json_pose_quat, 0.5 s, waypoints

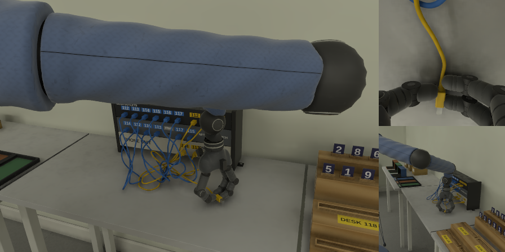R 628 -492 6, -4 -6 -100, 78 -63 0, 4, tips 0 -16 158, 15 9 159, -15 12 159. Base. Camera -197 -680 624, 87 29 -39, 30 -95 -4
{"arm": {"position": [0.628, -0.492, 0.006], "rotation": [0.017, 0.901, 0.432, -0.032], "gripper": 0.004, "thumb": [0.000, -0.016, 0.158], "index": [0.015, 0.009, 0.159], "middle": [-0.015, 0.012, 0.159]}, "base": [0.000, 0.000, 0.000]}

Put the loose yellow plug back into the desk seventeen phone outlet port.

{"arm": {"position": [0.646, -0.472, 0.087], "rotation": [0.031, 0.774, 0.632, -0.018], "gripper": 0.000, "thumb": [0.000, 0.004, 0.145], "index": [0.015, -0.006, 0.150], "middle": [-0.015, -0.006, 0.149]}}
